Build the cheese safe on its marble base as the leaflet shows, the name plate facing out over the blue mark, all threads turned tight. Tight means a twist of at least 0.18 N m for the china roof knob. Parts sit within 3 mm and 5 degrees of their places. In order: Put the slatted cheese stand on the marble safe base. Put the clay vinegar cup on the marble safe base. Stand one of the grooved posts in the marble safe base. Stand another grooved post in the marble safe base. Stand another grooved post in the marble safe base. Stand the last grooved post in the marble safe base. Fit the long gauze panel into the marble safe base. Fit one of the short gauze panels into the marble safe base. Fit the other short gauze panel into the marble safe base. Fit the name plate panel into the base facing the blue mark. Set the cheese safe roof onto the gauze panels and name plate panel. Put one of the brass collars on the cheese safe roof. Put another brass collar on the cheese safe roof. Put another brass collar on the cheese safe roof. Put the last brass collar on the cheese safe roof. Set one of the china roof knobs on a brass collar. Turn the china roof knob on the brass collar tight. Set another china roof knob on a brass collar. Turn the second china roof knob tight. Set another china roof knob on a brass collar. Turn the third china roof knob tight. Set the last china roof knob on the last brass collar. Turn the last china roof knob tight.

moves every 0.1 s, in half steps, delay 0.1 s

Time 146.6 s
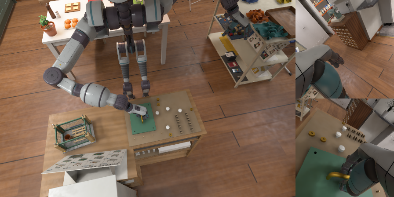C559 R480794392500600499599500486010t522544653i534574654m509574654e347712425 L648703496500600500404500528119t522514652i530370654m506370654e592645617

Rt499504500i500496500m500496500
Rt500504500i500496500m500496500
Rt500505500i500496500m500496500
Ri500496500m500496500
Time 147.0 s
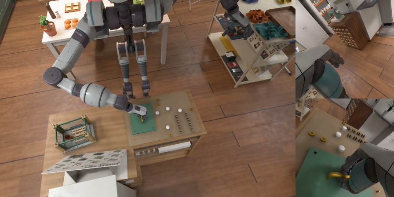C559 R480794392500600499599500486000t521548653i534569654m509569654e347712425 L648703496500600500404500528119t522514652i530370654m506370654e592645617

Rt500499500i500496500m500496500
Rt501507497i499498499m500498498
Rt501512495i499497498m500497497
Rt501512496
